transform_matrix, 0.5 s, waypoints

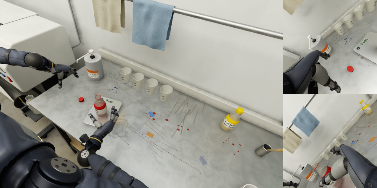R 391 -43 161, 59 80 -4, 80 -59 3, 96, tips 15 -12 123, 21 105 125, 4 106 125, -12 106 122, -28 105 102. L 448 277 164, 0 0 -100, -100 0 0, 96, tips 15 12 123, 24 -105 124, 6 -106 126, -10 -40 66, -21 -39 60. Camera 107 -422 781, 59 34 -73, 53 -84 4
right matrix: -0.002 0.804 0.594 0.391 0.048 -0.594 0.803 -0.043 0.999 0.030 -0.037 0.161; gripper: 0.096; thumb: 0.015 -0.012 0.123; index: 0.021 0.105 0.125; middle: 0.004 0.106 0.125; ring: -0.012 0.106 0.122; little: -0.028 0.105 0.102
left matrix: 0.002 -1.000 -0.002 0.448 -1.000 -0.002 0.000 0.277 0.000 0.002 -1.000 0.164; gripper: 0.096; thumb: 0.015 0.012 0.123; index: 0.024 -0.105 0.124; middle: 0.006 -0.106 0.126; ring: -0.010 -0.040 0.066; little: -0.021 -0.039 0.060

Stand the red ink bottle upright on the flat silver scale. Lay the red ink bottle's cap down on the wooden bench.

done
